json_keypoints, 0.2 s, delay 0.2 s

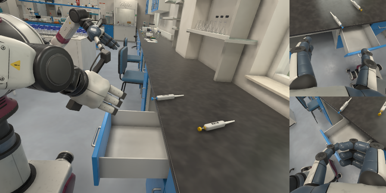R 476 -64 1043, 32 75 -57, 85 -50 -19, 0, tips 0 0 145, 23 11 108, 0 12 108, -23 11 108. L 413 414 1094, 72 -22 -65, -29 -96 1, 126, tips 0 76 145, 23 -74 147, 0 -74 147, -23 -102 130. Camera 541 -482 1257, 9 89 -44, 99 -6 9
{"right": {"points": [437.7, -155.0, 1112.3, 467.4, -59.5, 1045.2, 484.3, -69.4, 1041.5], "thumb": [0.0, -0.4, 145.1], "index": [23.0, 11.1, 108.0], "middle": [0.0, 11.7, 108.2], "ring": [-23.0, 11.1, 108.0]}, "left": {"points": [326.4, 440.8, 1172.0, 392.2, 344.1, 1094.1, 434.2, 484.0, 1093.0], "thumb": [0.0, 75.5, 145.0], "index": [23.0, -74.1, 146.5], "middle": [0.0, -74.1, 146.5], "ring": [-23.0, -102.2, 129.6]}}

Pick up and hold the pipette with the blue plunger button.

{"right": {"points": [450.1, -66.2, 1116.6, 470.7, 48.1, 1084.7, 489.7, 42.3, 1082.6], "thumb": [0.0, -0.7, 144.3], "index": [23.0, 11.2, 108.3], "middle": [0.0, 11.0, 108.4], "ring": [-23.0, 11.2, 108.3]}, "left": {"points": [326.7, 441.0, 1171.9, 392.5, 344.3, 1094.1, 434.6, 484.2, 1092.9], "thumb": [0.0, 75.7, 144.9], "ring": [-23.0, -102.7, 129.4]}}
